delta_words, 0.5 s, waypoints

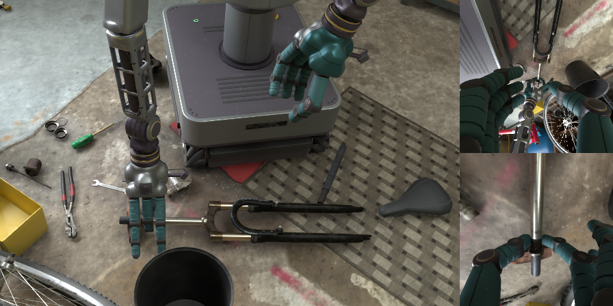R -159 1346 852, 3 97 -25, 9 -25 -96, 17, tips 0 -25 231, 37 124 232, 0 21 234, -37 139 226. L 223 888 936, -29 96 -6, 15 -2 -99, 59, tips 0 45 232, 37 -41 234, 0 -42 235, -37 -41 234. Camera 1402, 5 76 65, 100 -7 0

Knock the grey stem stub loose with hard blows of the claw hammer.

R down 3 away 1 tipnear 1 close 15t500517493i500500500m500473488r500503498 L away 1 open 1t500501500i500500500m500500500r500500500
